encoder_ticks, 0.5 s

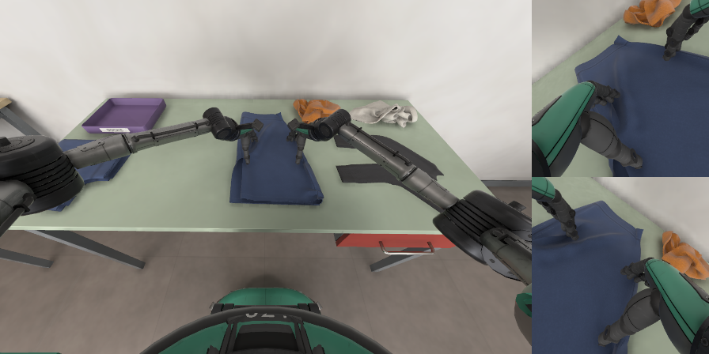R joints 54 34 -54 85 44 -55 36, 615 -104 836, -1 21 -98, 98 17 3, 96, tips 15 -12 123, 21 106 124, 4 106 125, -13 107 122, -27 101 104. L joints 79 32 -91 81 53 -44 55, 618 54 832, -1 -20 -98, -98 18 -2, 96, tips 15 12 123, 21 -106 124, 3 -106 126, -13 -107 122, -28 -104 103. Torso joints 253. Base. Head 0 46. Camera 129 0 1298, 61 0 -79, 0 -100 0
2667,2432,1429,3013,2552,1418,2454,96,15,-12,123,21,106,124,4,106,125,-13,107,122,-27,101,104,2949,2416,1017,2969,2655,1553,2678,96,15,12,123,21,-106,124,3,-106,126,-13,-107,122,-28,-104,103,253,0,0,2048,2047,2569

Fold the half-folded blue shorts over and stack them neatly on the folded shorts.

2659,2421,1424,2998,2541,1432,2454,96,15,-13,123,21,106,124,4,106,125,-13,107,121,-28,104,102,2936,2409,1016,2955,2645,1565,2679,96,15,12,123,21,-106,124,4,-106,126,-13,-106,122,-28,-104,102,253,0,0,2048,2048,2569
